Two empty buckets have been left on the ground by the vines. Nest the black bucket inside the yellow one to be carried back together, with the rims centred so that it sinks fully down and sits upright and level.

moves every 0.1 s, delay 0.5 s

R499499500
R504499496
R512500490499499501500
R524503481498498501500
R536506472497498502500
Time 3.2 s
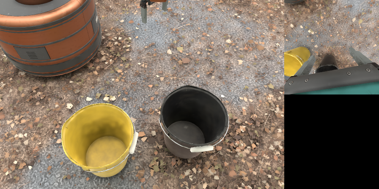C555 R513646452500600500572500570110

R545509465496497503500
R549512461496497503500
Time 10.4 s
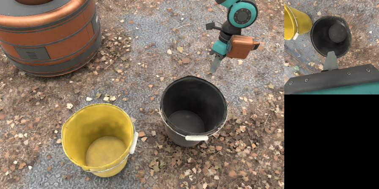C555 R567662389482596479563528573000

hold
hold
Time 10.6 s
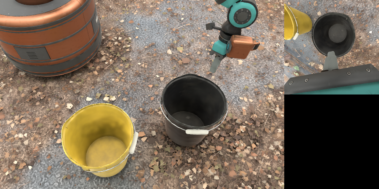C555 R567662389482596479563528573000

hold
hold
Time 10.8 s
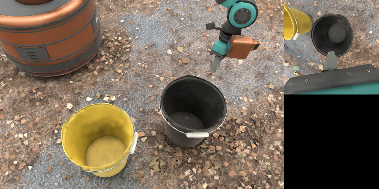C555 R567662389482596479563528573000

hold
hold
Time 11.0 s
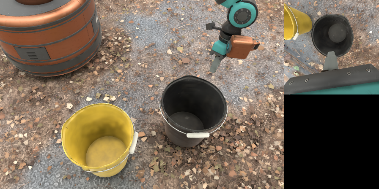C555 R567662389482596479563528573000

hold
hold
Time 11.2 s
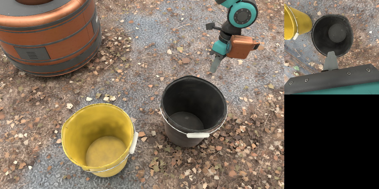C555 R567662389482596479563528573000

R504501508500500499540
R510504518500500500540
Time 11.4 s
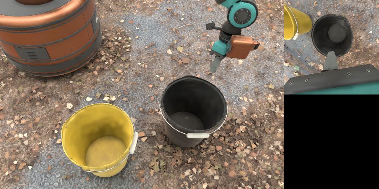C555 R567662389482596479563528573000

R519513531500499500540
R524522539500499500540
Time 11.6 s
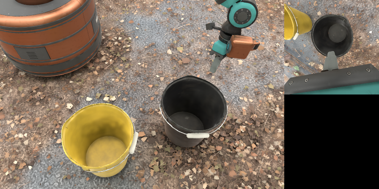C555 R567662389482596479563528573000

R526535542500499500540
R524544541500499500540
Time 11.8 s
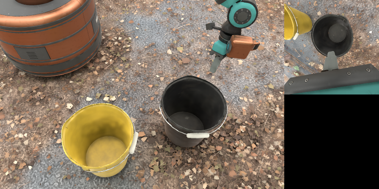C555 R567662389482596479563528573000

R517552531500499500531
R510553520
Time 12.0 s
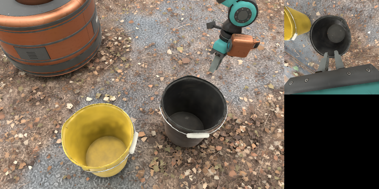C555 R570664394482596479563528573040

R503546507
R498537500
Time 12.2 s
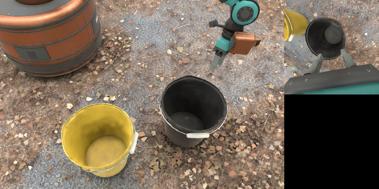C555 R575669401482596479562528573080

R496526496
R495521496
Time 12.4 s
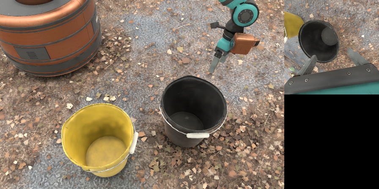C555 R578678408482596478562528573110

R496519496
R496519496
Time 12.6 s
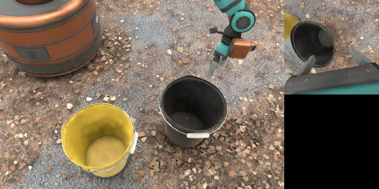C555 R579688410482596478562528574110

R495519495
R495518495
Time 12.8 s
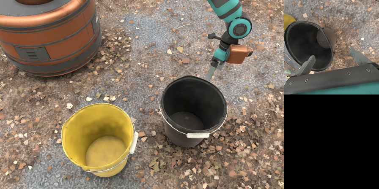C555 R579693409482596478562528574110

R495519496
R496519496
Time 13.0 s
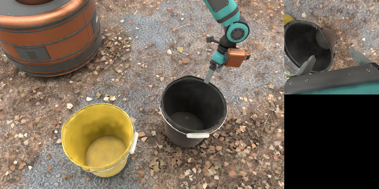C555 R578697408482596479562528574110

R496518496
R496515496
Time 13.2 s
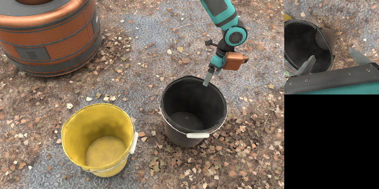C555 R577700408482596479562528574110

R497510497
hold
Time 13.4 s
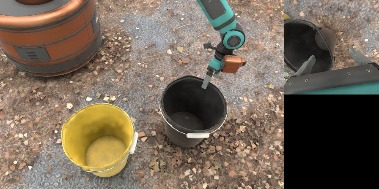C555 R576704407482596479562528574110

hold
R500498500
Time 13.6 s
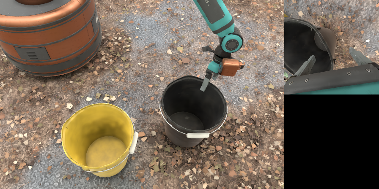C555 R576708406482596479562528574110

hold
R500498500500500500460
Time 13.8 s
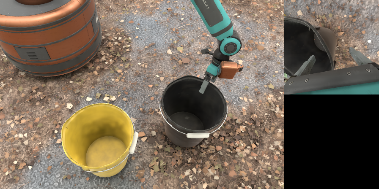C555 R575710406482596479562528574110

R500498500500500500460
R500498500500500500460
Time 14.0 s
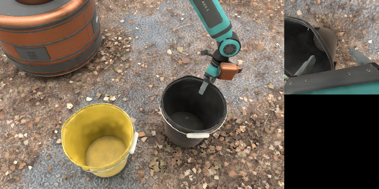C555 R575711405482596479562528574110

R499498500500500500460
R499498500500500500460
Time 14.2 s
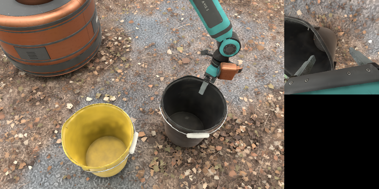C555 R575711405482596478562528574110

R499498500500500500461
hold
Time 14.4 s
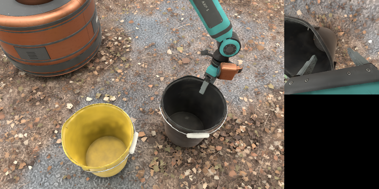C555 R575711405482596478562528574078

hold
hold
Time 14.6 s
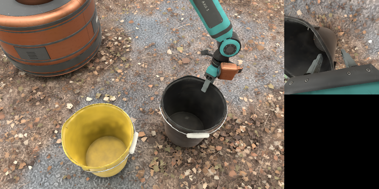C555 R575711405482596479562528574039

hold
R500490501
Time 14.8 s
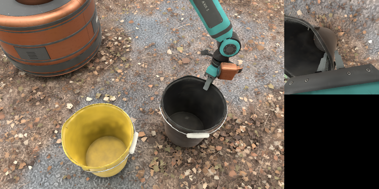C555 R575710405482596478562528574008

R500479500
R499462499
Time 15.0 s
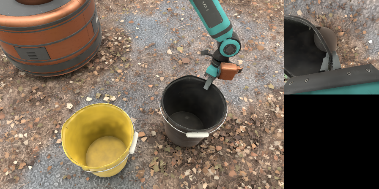C555 R575710405482596479561528574008

R497449498
R496438498
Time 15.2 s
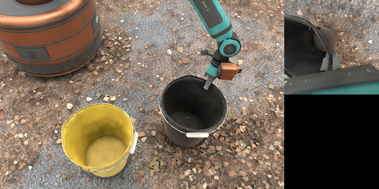C555 R575710405482596479561528574008

R495433497498502501500
R493431494498503501500
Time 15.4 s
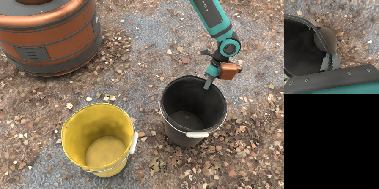C555 R575709406483596480562526574008

R491432492498504501500
R488433489498505501500
